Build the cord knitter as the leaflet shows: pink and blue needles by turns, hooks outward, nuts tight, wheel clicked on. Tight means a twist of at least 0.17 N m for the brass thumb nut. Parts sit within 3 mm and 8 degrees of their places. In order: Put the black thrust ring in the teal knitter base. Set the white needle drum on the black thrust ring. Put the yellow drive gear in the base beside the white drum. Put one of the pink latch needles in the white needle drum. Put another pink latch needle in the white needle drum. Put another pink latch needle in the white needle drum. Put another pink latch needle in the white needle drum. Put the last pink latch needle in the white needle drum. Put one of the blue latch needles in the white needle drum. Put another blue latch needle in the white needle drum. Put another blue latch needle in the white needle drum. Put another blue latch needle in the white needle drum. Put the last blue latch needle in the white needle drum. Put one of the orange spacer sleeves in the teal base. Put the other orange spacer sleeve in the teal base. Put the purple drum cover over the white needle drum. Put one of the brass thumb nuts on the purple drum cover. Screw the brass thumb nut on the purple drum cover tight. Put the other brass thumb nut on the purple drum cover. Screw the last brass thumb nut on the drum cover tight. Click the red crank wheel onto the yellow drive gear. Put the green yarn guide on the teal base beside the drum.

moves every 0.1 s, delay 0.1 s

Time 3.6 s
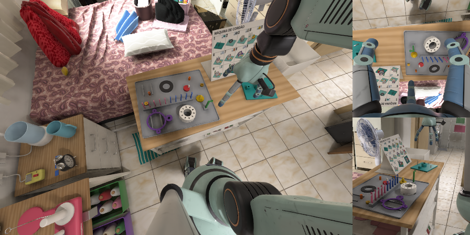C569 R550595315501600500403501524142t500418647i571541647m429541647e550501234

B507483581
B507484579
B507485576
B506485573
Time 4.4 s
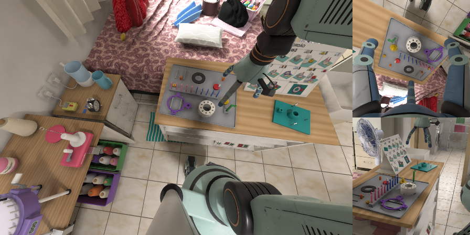C569 R550595315501600500403500524142t500418647i571541647m429541647e549501234

B503492537
B502494527
B501496517
hold
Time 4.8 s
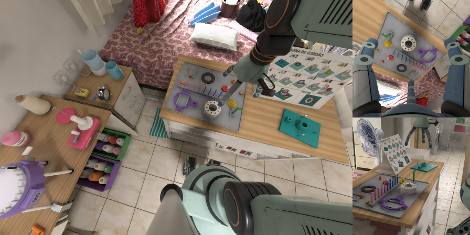C569 R550595315501600500403500524142t500418647i571541647m429541647e549501234

hold
hold
hold
hold
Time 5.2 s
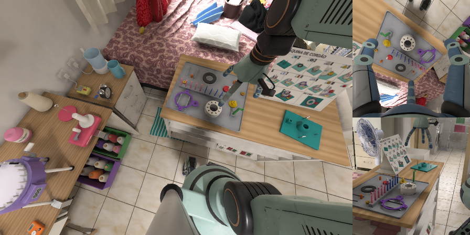C569 R550595315500600500403500524142t500418647i571541647m429541647e550501234

R501504506500502500500
R501508513500504500500
R501516525500507500500
R502523536500510500500t500505500i495497500m505497500
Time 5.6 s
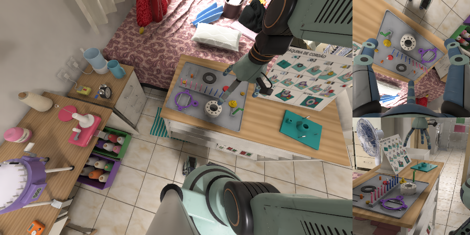C569 R551597318500600500404500527142t500418647i571541647m429541647e550502237

R503528545500513500500t500512500i490494500m510494500
R503531550501515500500t500511500i490494500m510494500
R503533551501516500500t500509499i491495499m509495499
R503533551501515500500t500506500i497498500m503498500
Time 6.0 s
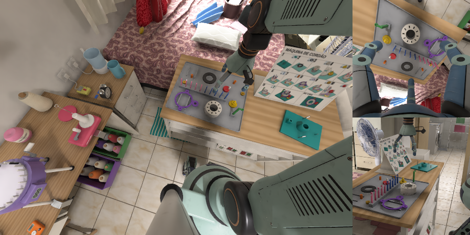C569 R551608336500600499410500544126t500429647i562535647m439535647e550508258

R503533552501515500500t500505500i497498500m503498500
R503532552501515500500t500498501i495497501m505497501
R503533552501516500500t500499500i498499500m502499500
R503533553501516500500i498499500m501499500
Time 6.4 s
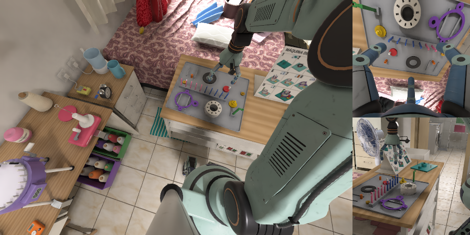C569 R552622358500600499423501563114t500434647i556532647m444532647e551521281

R503533553501515500500t500506500i494497500m506497500
R503533551502515500500t500502500i499500500m501499500
R503535549502515500500i502502500m498501500
R503537545501513500500
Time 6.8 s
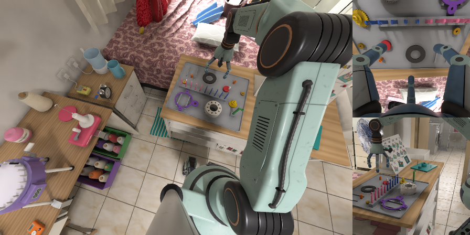C569 R553637380500600499439501580106t500436647i552530647m448530647e551542300

R502542532501509500500
R501544518502505500500
R500534507
R500521502
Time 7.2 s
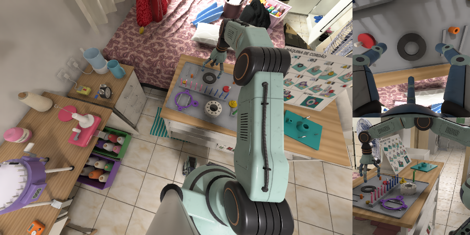C569 R554655394500600499451501587113t500435647i555532647m444532647e551566312

R500510500
hold
hold
R500509500500500499500
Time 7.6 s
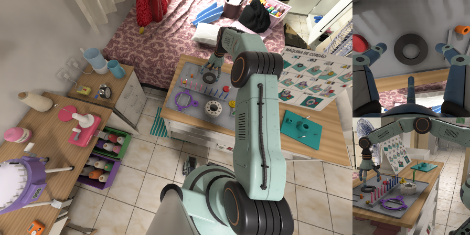C569 R554660395500600500451500587113t500435647i555532647m444532647e551568313

R500519500
R500523501
R500521501
R500513500
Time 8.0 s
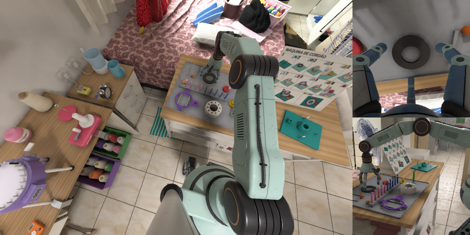C569 R554667395500600500452500587113t500435647i555532647m444532647e551572314

hold
hold
Rt500506499i497498499m503499499
hold
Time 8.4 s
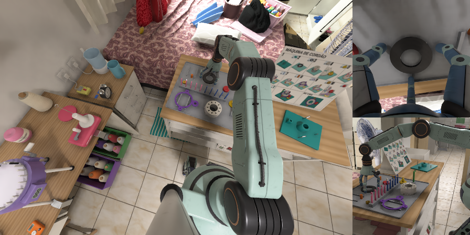C569 R554670395500600500451500587112t500436647i555532647m444532647e551574314

Rt500505500i497498500m503498500
Ri496497500m505497500
Ri495497500
Rt500501500m504498500
Rt500503500i496497500m505498500
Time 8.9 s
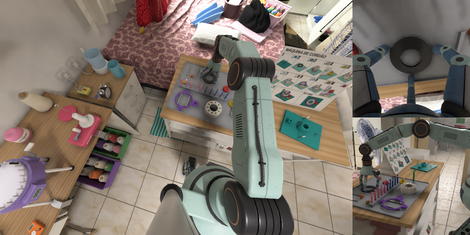C569 R554670395500600500451500587100t500442647i550529647m450529647e551574314

Rt500503500i495497500m505498500
Rt500503500m504497500
Rt500503500i495497500m504497500
Rt500503500i496497500m504497500
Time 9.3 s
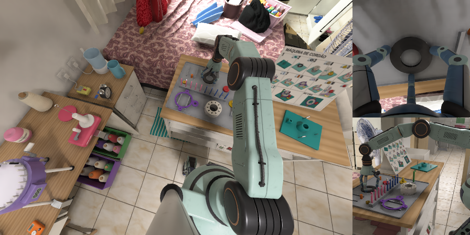C569 R554670395500600500451500587090t500445647i544526646m455526647e551574314

Rt500503500i496497500m504498500
Rt500504500i496498500m504498500
Rt500505500i500501500m501500500
Rt500505500i500501500
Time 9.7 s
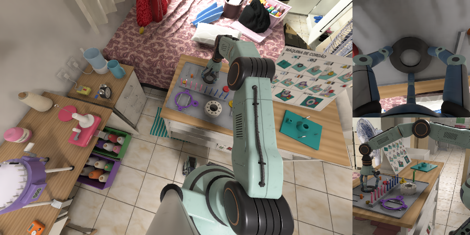C569 R554670395500600500451500587083t500448647i542523647m458524647e551574314

Rt500505500
Rt500505500
Rt500503500i496498500m504498500
Rt500505499i491495499m508495499
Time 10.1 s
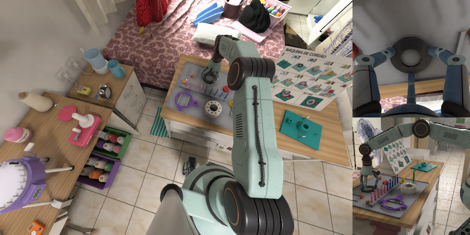C569 R554670395500600500451500587080t500453647i542524647m458525647e551574314

hold
R500497500
R500493500
R500487500
R500482500
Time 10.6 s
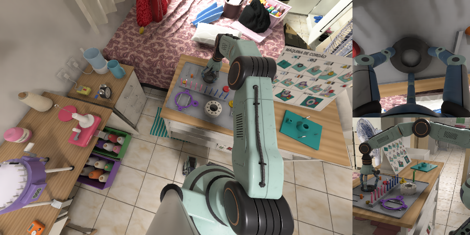C569 R554668395500600500451500587080t500453647i542524647m458524647e551573314

R500483500
R499488500
R499494500499500500500
R500497500
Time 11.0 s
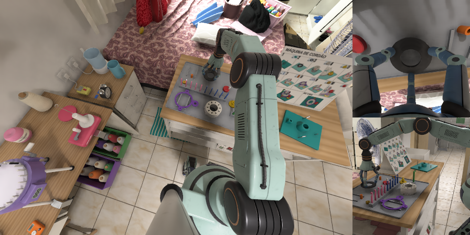C569 R554662395500600500451500587080t500453647i542524647m458524647e551569313

hold
hold
R500496500
R501490500
R504483497500502500500
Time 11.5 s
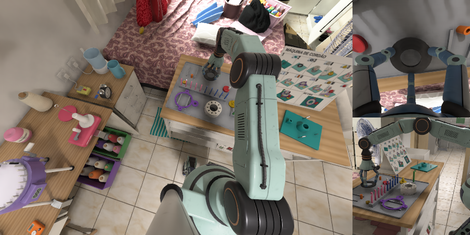C569 R554661395500600500452501587080t500453647i542524647m458524647e551569313

R508479494500503500500
R516482489500505500500
R524488483500508500500
R529494479500510500500
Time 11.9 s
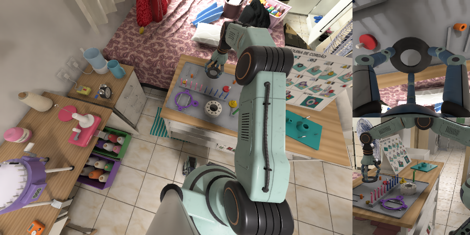C569 R558653392501600500455500590080t500453647i542524647m458524647e553562310

R531497478500511500500
R532499477500511500500
R533499477499510500500
R532498478499510500500
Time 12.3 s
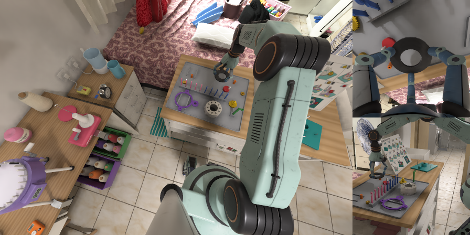C569 R571652383500600500470500595080t500453647i542524647m458524647e560552305

R531498478500511500500
R532499477500511500500
R532499477499511500500
R532498477499511499500
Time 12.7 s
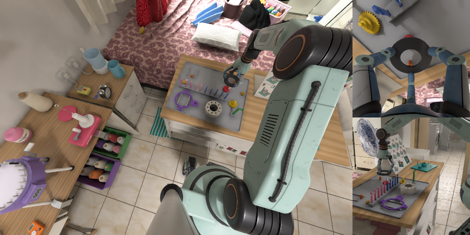C569 R585651373500600500486500599080t500453647i542524647m458524647e566545300

R532498477500511499500
R532499478500510500500
R532499477500510500500
R532499478500511500500
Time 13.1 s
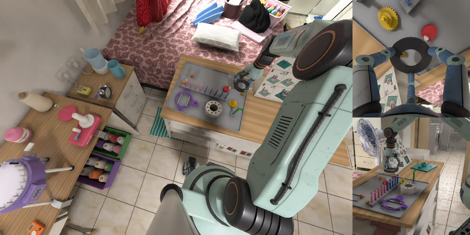C569 R599650364500600500502500600080t500453647i542524647m458524647e573541295

R532498478500511500500
R532499477499511500500
R532499477499511500500
R532499477500511499500
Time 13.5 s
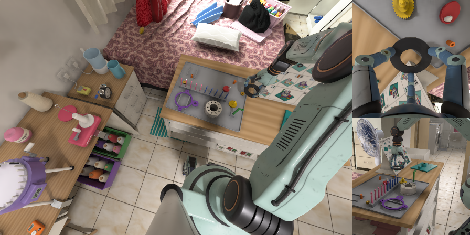C569 R613650354500600500518500598080t500453647i542524647m458524647e579539290

R532498477500510499500
R532498478500510500500
R532499478500511500500
R532499478499511500500
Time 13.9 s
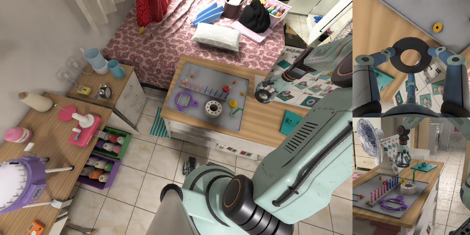C569 R628649344500600500533500594080t500453647i542524647m458524647e586537286

R532499477499511500500
R532499477500511499500
R532499477500510499500
R532499477500510500500
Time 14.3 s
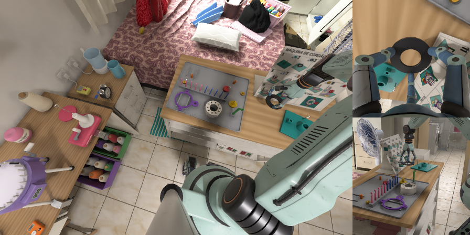C569 R642649335500600500549500587080t500453647i542524647m458524647e592538282

R532499478500511500500
R532499478500511500500
R532498477500511500500
R532498477500511499500
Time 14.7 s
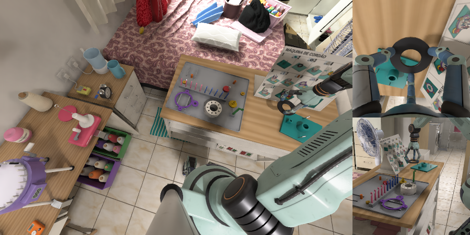C569 R656649325500600500562500578080t500453647i542524647m458524647e599540277

R532499477499511499500
R532499478499510500500
R532499478500510500500
R533499477500511499500
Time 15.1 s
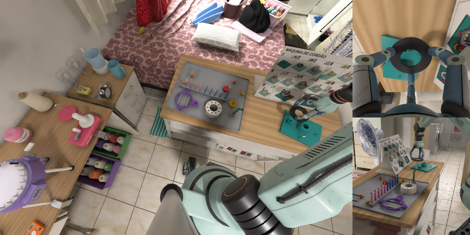C569 R670648315500600500574500567080t500453647i542524647m458524647e607543273

R532499477500511499500
R529500480500510500500
R525503483500508500500
R518511488500505500500
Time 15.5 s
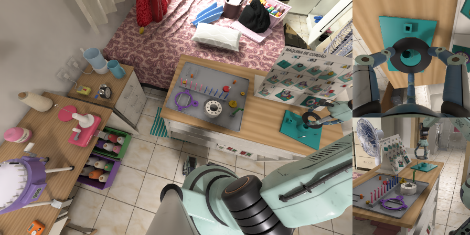C569 R683648306500600500584500555080t500453647i542524647m458524647e614548268

R510517493500503500500
R505516496500502499500
R501512499
R499507500
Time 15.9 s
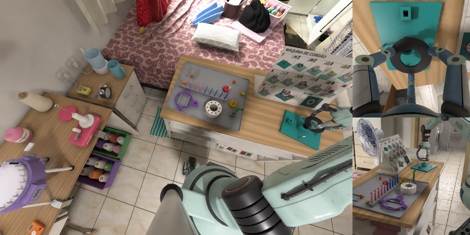C569 R689653302500600500587500550080t500453647i542524647m458524647e618554267

hold
hold
R496500500
R492500499
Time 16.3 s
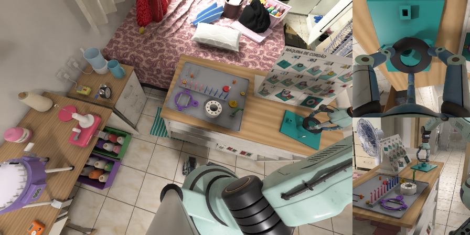C569 R689655302500600500587500550080t500453647i542524647m458524647e618554267

R490500498
R490501498
R493506499
R498511500
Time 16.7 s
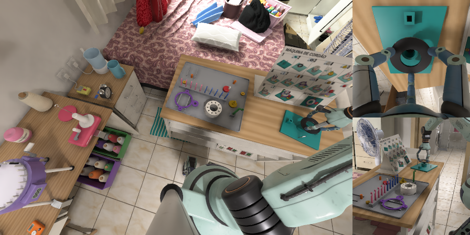C569 R685655301500600500587500550080t500453647i542524647m458524647e617551267

R500513500
R500515500
R500516500
R500517500
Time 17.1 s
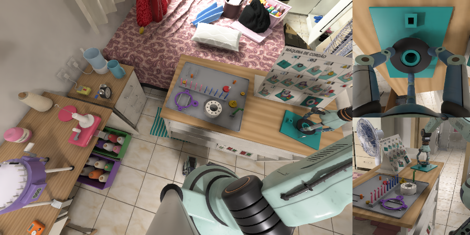C569 R684661301500600500587500550080t500453647i542524647m458524647e617553268

R500514500
R500509500
R500505500t500501500i496498500m504498500
Rt500492500i505503500m495503500
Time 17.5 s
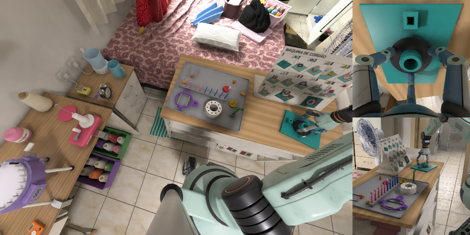C569 R684667301500600500587500550080t500453647i542524647m458524647e619557269

Rt500487500i510506500m490506500
Rt500487500i511507500m489507500
Rt500493500
Rm497502500
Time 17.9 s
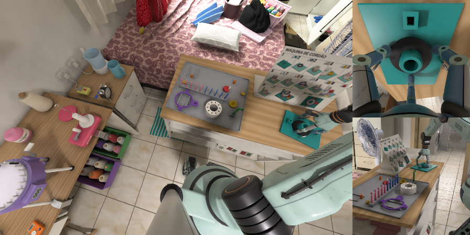C569 R684667301500600500587500550100t500441647i550529647m450529647e619557269

hold
hold
hold
R500492500
R500483500
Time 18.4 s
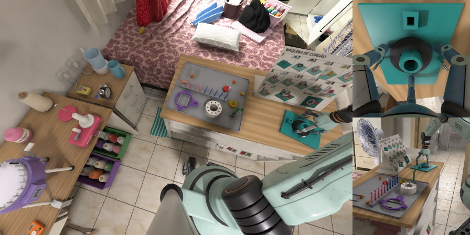C569 R684667301500600500587500550106t500439647i553531647m448531647e619557269

R500474500
R500467500
R497461501
R491459502
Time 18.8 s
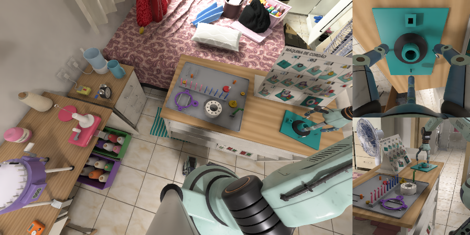C569 R684654301501600500587499550106t500439647i553531647m447531647e616551267

R475468506500501501500
R459480509500502501500t500495500i505502500m495502500
R445491513500502500500t500493500i506503500m494503500
R437497514500502500500
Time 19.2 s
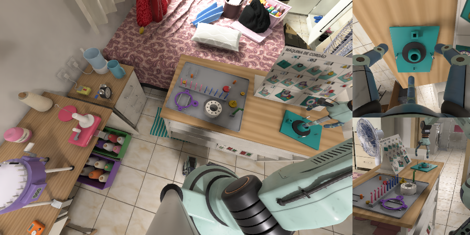C569 R671643304500600501588499548111t500436647i555532647m445532647e607538267

R434499514499503501500
R434499515
R434500515500502501500
R434500515500503501500
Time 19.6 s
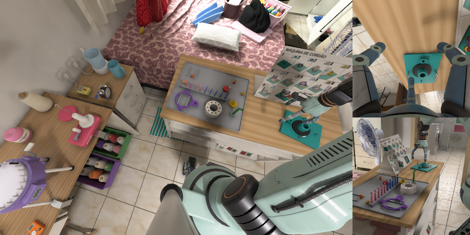C569 R643642310501600500589499545119t500432647i558534647m442533647e591526268

R433500515500503501500
R434500515500502501500
R434500515500502501500
R434499515500502501500
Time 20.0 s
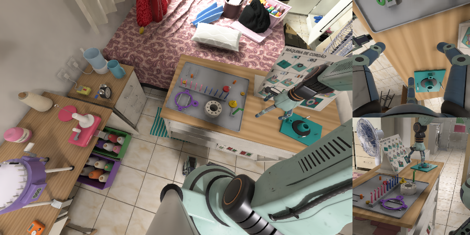C569 R613642316501600500591499542119t500432647i558534647m442533647e577518268

R435499515500503501500
R433500516500503501500
R433500516500502501500
R435500515500502501500
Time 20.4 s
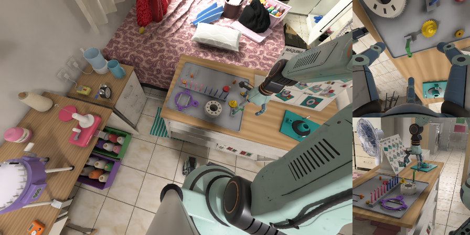C569 R585642323501600500592499538119t500432647i558534647m442533647e564515269

R436501515500503501500
R440504515
R453516512500501502500
R470527508501501502500
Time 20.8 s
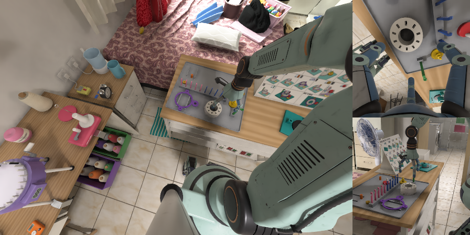C569 R558643328501600500594499535119t500432647i558534647m442533647e554514271

R486529504
R496522502
R500511500500500500500
hold
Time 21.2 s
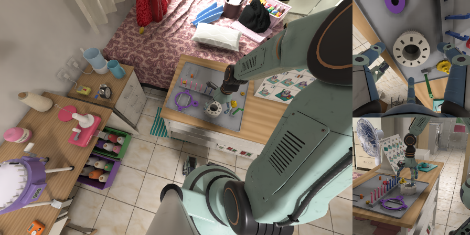C569 R552654329500600500594500535119t500432647i558534647m442533647e552520279

R500500500
hold
R500501501
R500505501
R500511501
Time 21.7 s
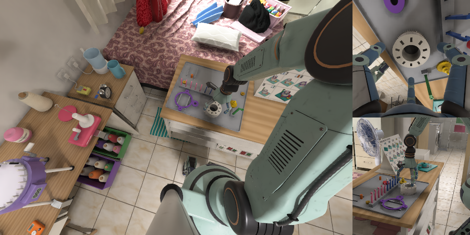C569 R553655330500600500594500535119t500432647i558534647m442533647e552520280

R500519501
R500524501
R500520500
R500513500
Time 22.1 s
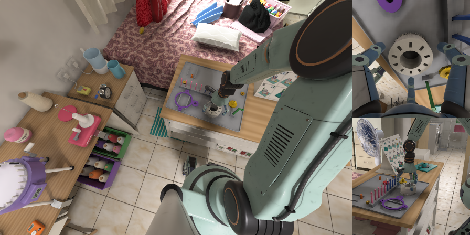C569 R552663330500600500594500535119t500432647i558534647m442533647e552525285

R500507500
hold
hold
Rt500507500i496498500m503498500
hold
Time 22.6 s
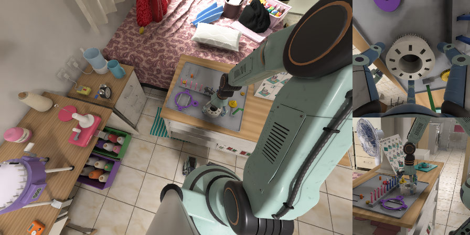C569 R552665330500600500594500535119t500433647i558534647m442533647e552527287

Ri496498500m504498500
Ri496498500m504498500
Ri496498500m504498500
Rt500501500i496498500m504498500
Rt500502500i496497500m504498500
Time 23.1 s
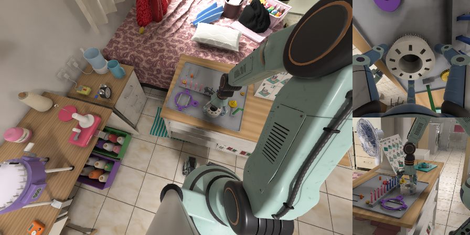C569 R552665330500600500594500535106t500439647i552531647m447531647e552527287

Rt500503500i496497500m504498500
Rt500503500i496497500m504498500
Rt500503500i496498500m504498500
R500498500t500499500i499500500m500499500
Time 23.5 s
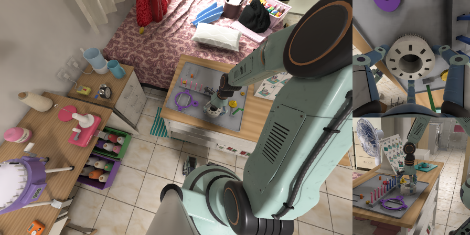C569 R552665330500600500594500535098t500442647i548528647m451528647e552527287

R500491500t500512500i484491499m516491499
R500483500t500525497i468482493m532482493
R500480500t500535493i458476485m543476486
R500480500
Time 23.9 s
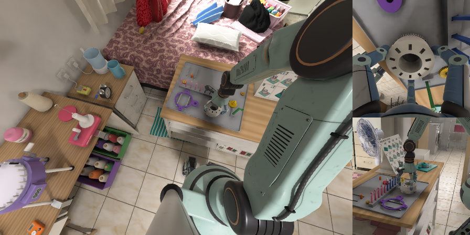C569 R552661330500600500594500535093t500444647i546527647m453527647e552525285

R500488500i459476486
Rt500533494
hold
hold
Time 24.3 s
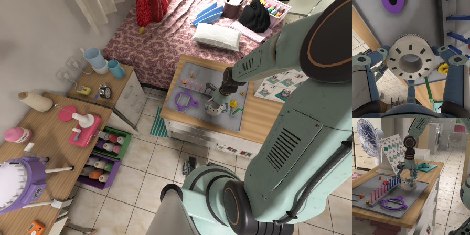C569 R552656330500600500594500535093t500445646i546527646m453527646e552522281

R500492500
R500482500
R501468500
R504458499
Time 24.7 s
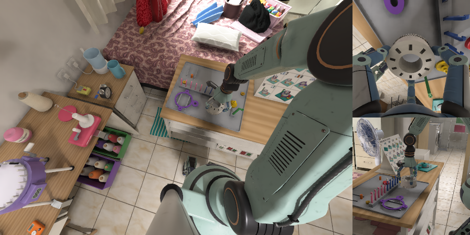C569 R553651330500600500594500535093t500445646i546527646m453527646e551520279

R516461496
R531472492499499501500
R547486490499498501500
R559495488500498500500
